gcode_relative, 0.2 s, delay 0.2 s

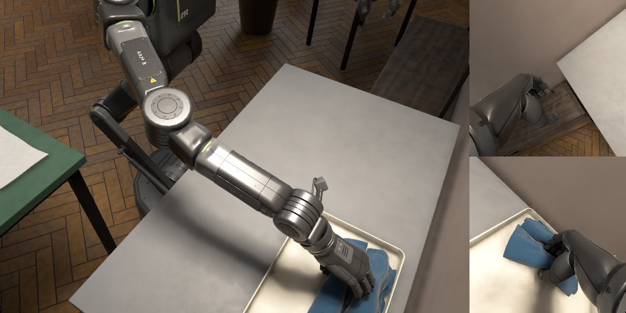R 698 -414 30, 7 1 -100, 99 11 7, 47, tips 15 16 124, 21 78 126, 4 78 125, -12 78 122, -27 80 110. L 525 297 244, 0 0 -100, -100 7 0, 47, tips 15 -15 124, 21 -78 125, 4 -78 125, -13 -78 121, -28 -80 110. Base. Camera 640 -800 767, -30 58 -75, 88 48 1

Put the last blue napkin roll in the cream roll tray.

T1 G91 G1 X0.0 Y0.2 Z24.5 A0.0 B0.0 C0.0 S47.3
T2 G91 G1 X0.0 Y0.0 Z0.0 A0.0 B0.0 C0.0 S47.7
